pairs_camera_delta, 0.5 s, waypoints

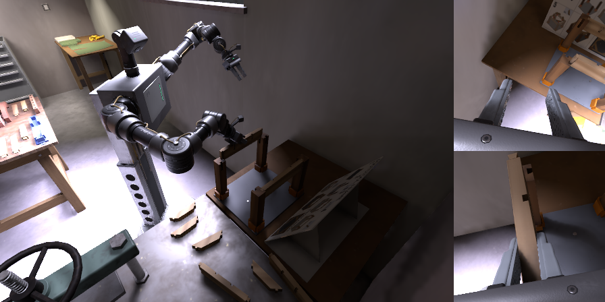R 82 -54 1162, 56 27 79, 65 45 -61, 20. L 86 -429 1296, 61 78 16, -53 55 -64, 45. Base. Camera 1801, -4 -78 -63

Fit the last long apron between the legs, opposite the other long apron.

R: position x=-1 y=+14 z=+9 rotation rx=-0.2 ry=-0.1 rz=+1.0 grip=-20 | L: position x=+0 y=+0 z=-1 rotation rx=+0.1 ry=+0.2 rz=+0.3 | base forward=+0 left=+0 turn_left=+0.0
